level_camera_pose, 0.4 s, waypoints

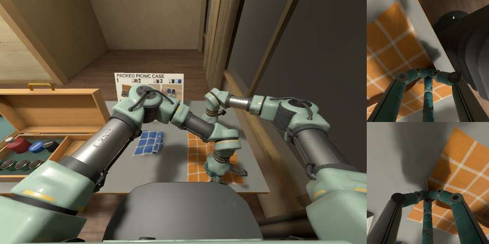R 141 562 460, 0 100 0, -3 0 -100, 4, tips 0 -10 144, 9 4 143, -9 5 143. L 137 561 205, 0 100 -10, -3 -10 -99, 2, tips 0 8 145, 7 -3 143, -11 -5 144. Base. Head 0 46. Camera 1390, 0 72 69, 100 0 0
R535641365500600500497500400004t500500500i500500500m500500500 L534640301500600490497490401002t500500500i500500500m500500500 B500500500 E500500

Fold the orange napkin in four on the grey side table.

R517626365500600500497500400000t500503499i495498498m505498498 L516626302500600490497490401000t500496498i494502498m507503497
